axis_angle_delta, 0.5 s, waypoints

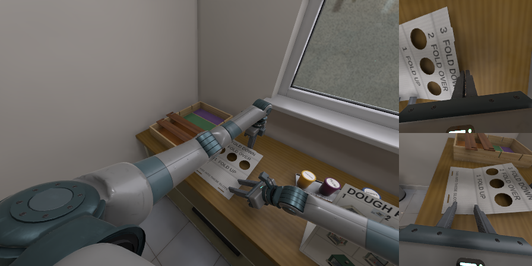R 540 132 19, 21 73 -65, 96 -27 0, 52. L 787 163 40, 0 0 -100, 98 -18 0, 3. Base. Camera 124 48 653, 64 44 -63, 57 -82 0

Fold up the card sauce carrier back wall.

right position: -0.1 -0.2 -1.5; rotation: -0.95 0.29 -0.12 1.9
left position: -2.5 0.5 5.5; rotation: 0.07 0.99 -0.13 0.2; gripper: 0.7
base: 0.0 0.0 0.0
